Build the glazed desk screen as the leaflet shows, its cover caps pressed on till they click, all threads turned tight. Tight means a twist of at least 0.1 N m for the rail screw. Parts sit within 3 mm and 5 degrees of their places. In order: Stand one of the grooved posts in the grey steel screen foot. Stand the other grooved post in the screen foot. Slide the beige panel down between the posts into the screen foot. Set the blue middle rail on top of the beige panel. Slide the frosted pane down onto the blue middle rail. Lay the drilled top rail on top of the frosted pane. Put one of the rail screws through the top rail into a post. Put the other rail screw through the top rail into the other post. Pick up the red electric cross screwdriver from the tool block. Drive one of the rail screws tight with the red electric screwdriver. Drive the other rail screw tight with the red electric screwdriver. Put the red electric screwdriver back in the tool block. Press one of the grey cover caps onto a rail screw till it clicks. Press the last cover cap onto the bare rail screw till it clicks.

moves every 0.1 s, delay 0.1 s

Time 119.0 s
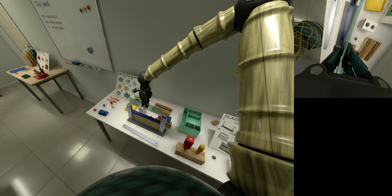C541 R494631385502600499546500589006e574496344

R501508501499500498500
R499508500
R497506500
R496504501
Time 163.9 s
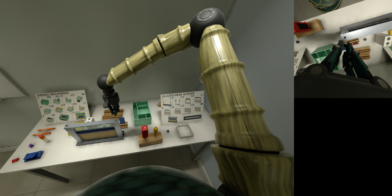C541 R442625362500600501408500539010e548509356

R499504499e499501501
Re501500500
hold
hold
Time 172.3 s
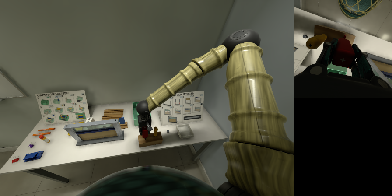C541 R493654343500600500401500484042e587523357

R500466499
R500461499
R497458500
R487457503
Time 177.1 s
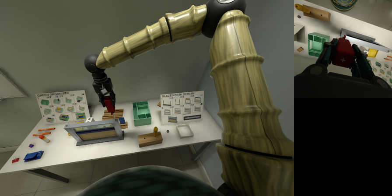C541 R440598358500600501401500487042e553500350

R500506500
hold
R500506500
hold
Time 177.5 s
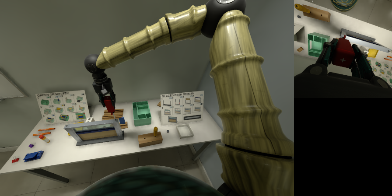C541 R440598358500600501401500487042e553500350

R500506500
hold
hold
R500506500
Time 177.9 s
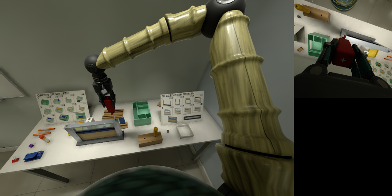C541 R440598358500600501401500487042e553500350

hold
hold
hold
R500506500
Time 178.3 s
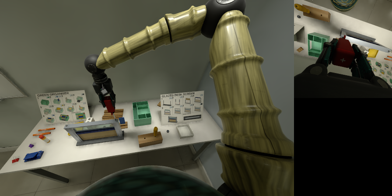C541 R440598358500600501401500487042e553500350

hold
hold
hold
hold
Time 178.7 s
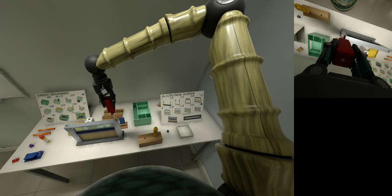C541 R440598358500600501401500487042e553500350

R500505500
hold
hold
R500505500
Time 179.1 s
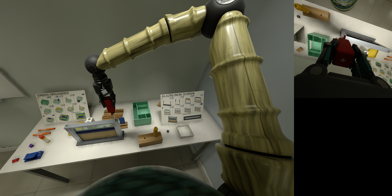C541 R440599358499600501401500487042e553500350

hold
hold
hold
hold
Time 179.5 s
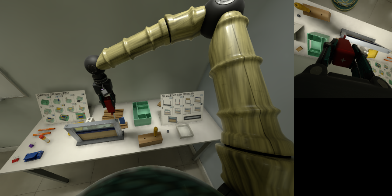C541 R440599358500600501401500485042e553501351

R501506500
hold
hold
hold
hold
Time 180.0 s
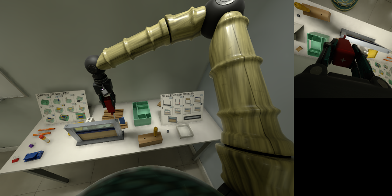C541 R440599358500600501401500485042e553501351

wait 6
R500504500499501499500
R500502500
R500500500499500500500
R500498500
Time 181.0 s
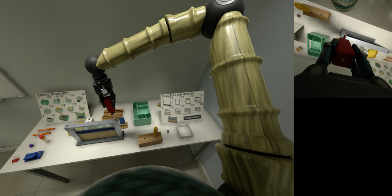C541 R440599357500600500401500485042e553501350

R500494499500500500500
R500490499
R500486499
R501489499
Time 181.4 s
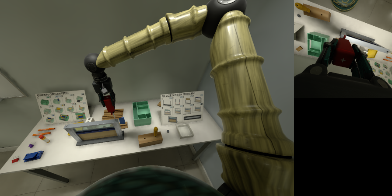C541 R440596357500600500401500485042e554500350

R500495500
hold
hold
hold
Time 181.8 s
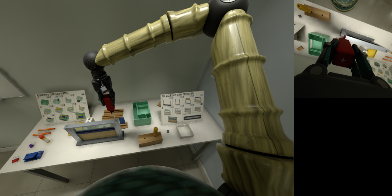C541 R440595357500600500401500485042e554499349

R500493500
R500487500
R500487500
R500491499
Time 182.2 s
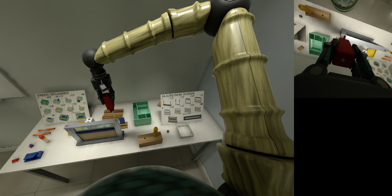C541 R440592357499600500401499485042e555499349

R500495499
hold
R500499500
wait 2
B500500509
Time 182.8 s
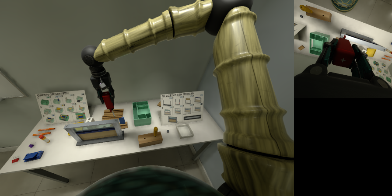C541 R441590357500600500401500485042e555498348

B500500525
R498499499 B500500542
R496499499500499499500 B500500556
B500500564
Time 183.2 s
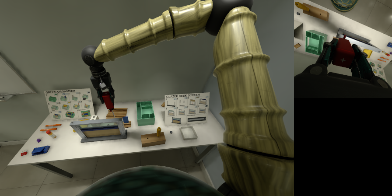C541 R440590357499600500401499485042e555498349

B500500566
R500499499 B500500563
B500500555
B500500542
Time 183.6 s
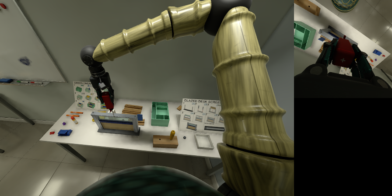C541 R440590357500600500401500484042e555498348

B500500525
R502498500
R504498500
Re501497498
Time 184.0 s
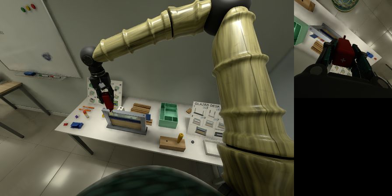C541 R440590357500600500401500484042e555498348

hold
hold
hold
hold
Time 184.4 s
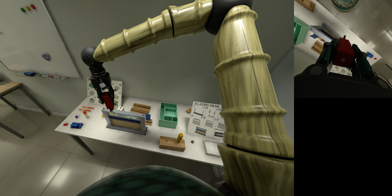C541 R441590357500600500401500484042e555497348

R492497508500499500500
R481495517500497500500
R470494526500496500500
R464494531500495500500
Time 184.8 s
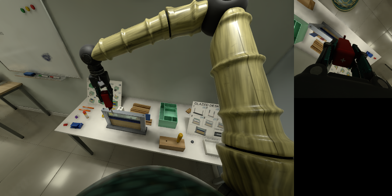C541 R437589361500600500402500482042e551499350

R462493534501494500500
R461494536501494501500
R463497534501495501500e463516505
R467500530501495501500e465515503
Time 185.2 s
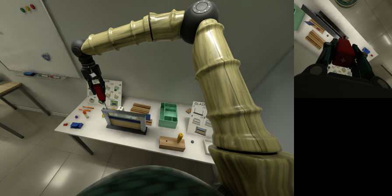C541 R421587375500600500403500474042e537506353

R476505521e474513503
R486508512501498500500e484511503
R495505505e493505501
R499501501e498501500
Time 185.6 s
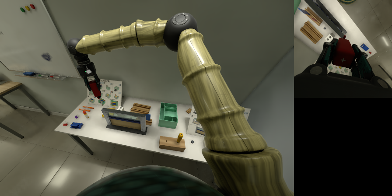C541 R411589385500600500405500469042e525513355

Re501499500
hold
R500499500
hold
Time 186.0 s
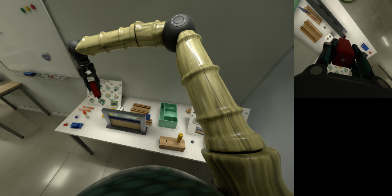C541 R410589385500600500405500469042e525513355

hold
hold
R500506499
R499513499
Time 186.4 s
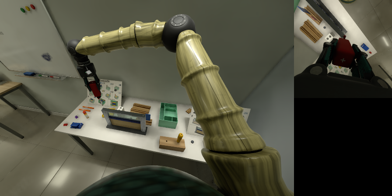C541 R410590385500600500405500469042e525513355

R499516499
R500513500
R501509499
R500505499500500501500
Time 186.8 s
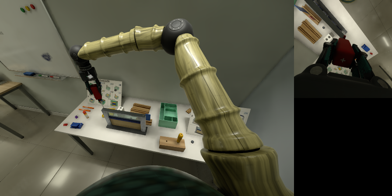C541 R410596385500600500405500469042e524516356

R500503500
R499505500
hold
hold
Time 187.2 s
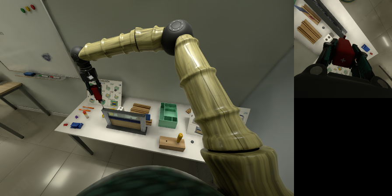C541 R410597385500600500405500469042e524517357

R500505501
hold
hold
R500500500
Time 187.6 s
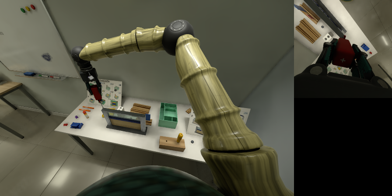C541 R410597386498600501405498469042e525517357

R500495499
R500494499
hold
hold
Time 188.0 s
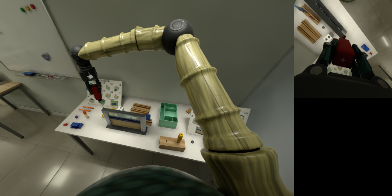C541 R410596385499600500405500469042e525516356

hold
hold
hold
hold
R500501500e497498498
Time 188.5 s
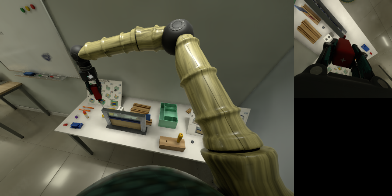C541 R410596385499600500405500469042e525516356

R500503500
R499504499
R500504499
hold
